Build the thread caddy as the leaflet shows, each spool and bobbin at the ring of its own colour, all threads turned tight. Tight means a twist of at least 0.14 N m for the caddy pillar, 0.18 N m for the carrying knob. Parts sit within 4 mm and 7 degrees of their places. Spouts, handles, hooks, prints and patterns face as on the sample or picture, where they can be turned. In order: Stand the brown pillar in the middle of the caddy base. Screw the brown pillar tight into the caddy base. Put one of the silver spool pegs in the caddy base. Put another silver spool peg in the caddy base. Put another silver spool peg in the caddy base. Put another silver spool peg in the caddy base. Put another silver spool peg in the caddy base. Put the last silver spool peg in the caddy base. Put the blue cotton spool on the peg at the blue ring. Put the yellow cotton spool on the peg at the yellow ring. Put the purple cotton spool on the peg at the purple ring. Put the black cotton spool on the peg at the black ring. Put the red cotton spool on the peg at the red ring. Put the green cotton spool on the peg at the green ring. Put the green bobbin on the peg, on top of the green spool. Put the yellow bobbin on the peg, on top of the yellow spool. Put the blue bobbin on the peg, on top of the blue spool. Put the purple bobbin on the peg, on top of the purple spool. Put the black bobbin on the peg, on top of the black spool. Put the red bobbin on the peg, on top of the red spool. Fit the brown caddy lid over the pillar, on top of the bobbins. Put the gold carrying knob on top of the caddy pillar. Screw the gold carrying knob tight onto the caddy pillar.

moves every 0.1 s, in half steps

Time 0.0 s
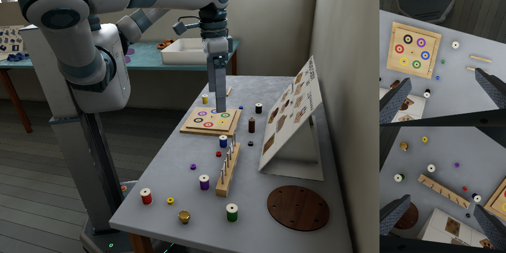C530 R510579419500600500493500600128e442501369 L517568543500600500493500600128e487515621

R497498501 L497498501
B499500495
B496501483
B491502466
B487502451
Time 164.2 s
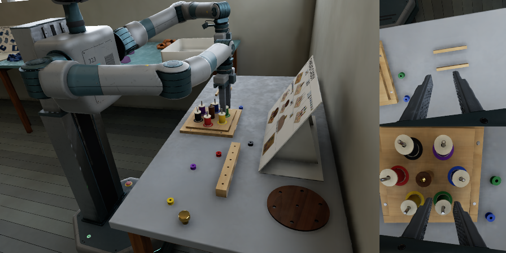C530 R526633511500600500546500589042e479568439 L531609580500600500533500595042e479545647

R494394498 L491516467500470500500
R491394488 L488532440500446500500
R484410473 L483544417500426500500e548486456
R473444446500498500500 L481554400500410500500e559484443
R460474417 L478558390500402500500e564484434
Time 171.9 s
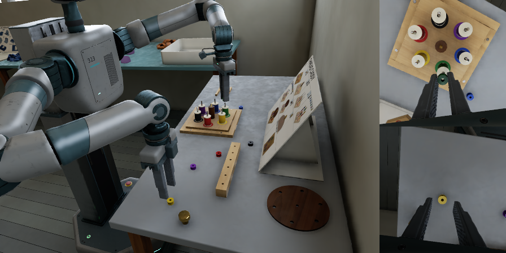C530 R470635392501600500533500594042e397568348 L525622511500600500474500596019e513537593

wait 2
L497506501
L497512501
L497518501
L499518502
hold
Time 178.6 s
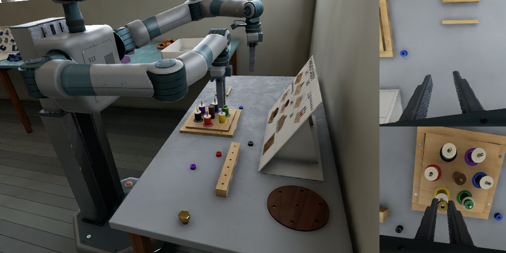C530 R520622497500600500533500594019e477562424 L565609562500600500520500598042e502540621

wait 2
R497498497 L495496496
R496498494
hold
R497498497
hold
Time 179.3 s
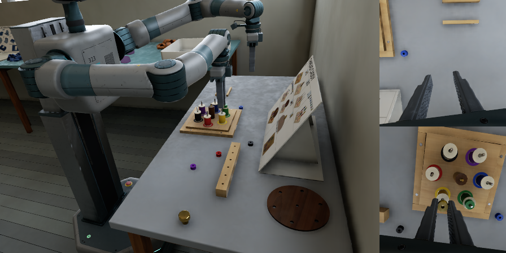C530 R520622496500600500533500594019e476562423 L564609562500600500520500598042e502540621

hold
R497504501
R496510501
R496516501
R496516499
hold
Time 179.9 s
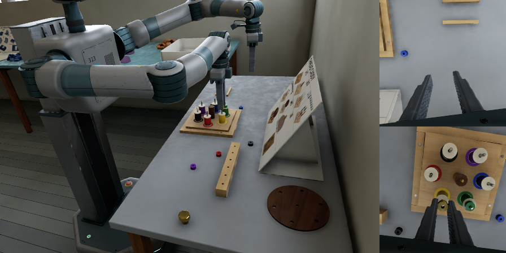C530 R520624497500600500533500594019e476564424 L564609562500600500520500598042e502540621

R499506497
hold
hold
hold
R496506499
R496516499
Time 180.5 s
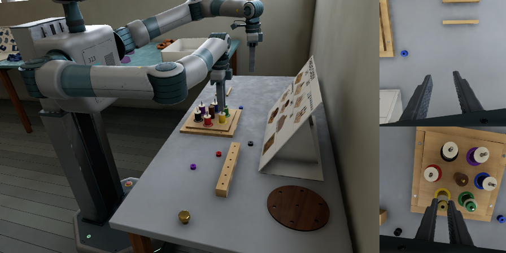C530 R520626496500600500533500594019e476564423 L564609562500600500520500598042e502540621

R496522499
R496522499500500500513
R496516499
hold
R498502499
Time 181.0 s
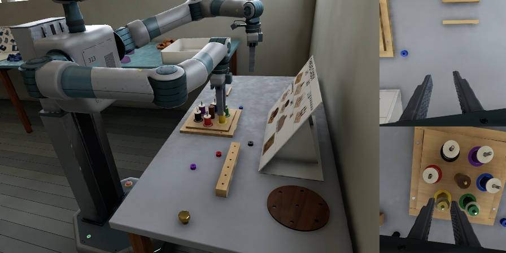C530 R520630496500600500533500594032e476567423 L564609562500600500520500598042e502540621

hold
hold
hold
R496478499
R496456499 L497498497500498500500
R496430494 L489508483500484500500
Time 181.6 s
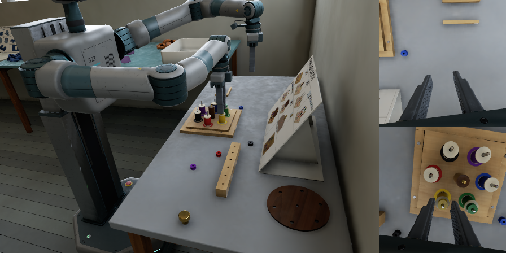C530 R520626496500600500533500594032e476565423 L564609562500600500519500598042e502540621

R491420488 L478520467500466500500
R484434469 L462542441500438500500
R472458447 L448556421500416500500e519508471
R460490417 L438568407500400500500e524510462
R450510397500500500510 L434572401500392500500e527510455
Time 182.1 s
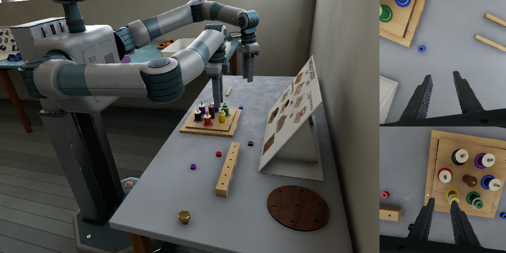C530 R516617487500600500533500594033e474559416 L556619549500600500471500596042e504542617

R440522383 L435574404500394500500e529512451
R437526375 L440572412500402500500
R436526372 L454566434497426501500
R436526371 L471558457497454501500
R436528371 L486538480
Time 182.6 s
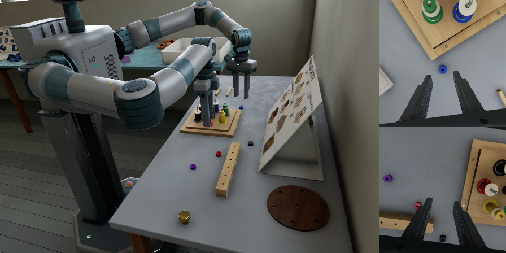C530 R504622462501600500533500594042e462564392 L547633535500600500425500566042e509544609

R434528372 L492520493
R435528370 L496504499500498500500
R436528372e402512401
R440530383 L498498499
R448530398
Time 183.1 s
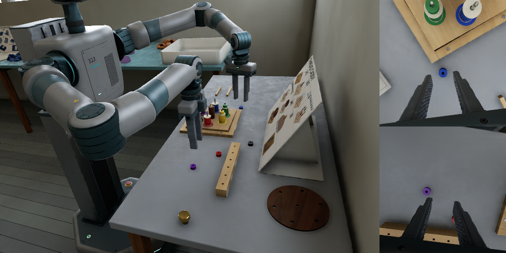C530 R491629437501600500533500594042e443567370 L546635534500600500424500565042e509546608

R463534427499500502500
R476536455
R489530479
hold
hold
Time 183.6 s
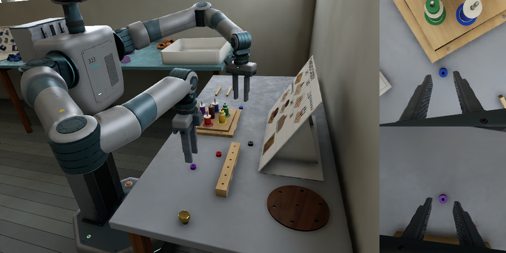C530 R487634430500600500533500594042e434570364 L546635534500600500424500565042e509546608

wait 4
L497498501
R499498502
hold
L499498502
hold
hold
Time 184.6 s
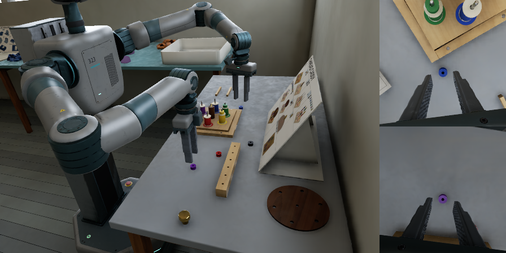C530 R487634430500600500533500594042e434570364 L547635534500600500424500565042e509546608

hold
L496514501
L496530501
L496548501
L498552499
L498546499
